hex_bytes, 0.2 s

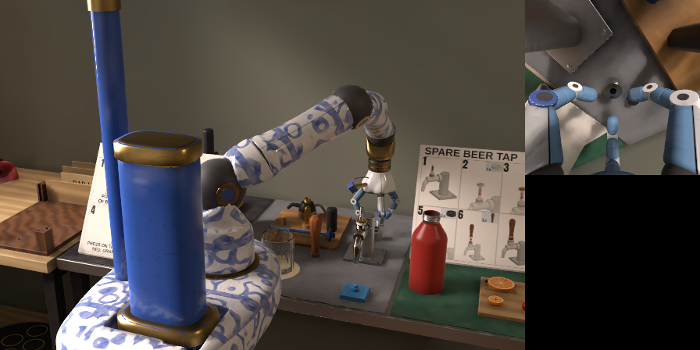R 304 731 1666, 0 100 -1, -1 1 100, 47, tips 0 -32 133, 27 16 133, -27 16 132. Base. Camera 786, 0 34 94, 100 1 0

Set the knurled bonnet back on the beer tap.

7F38038E8800800800AB4800800800800800800800800800800800800
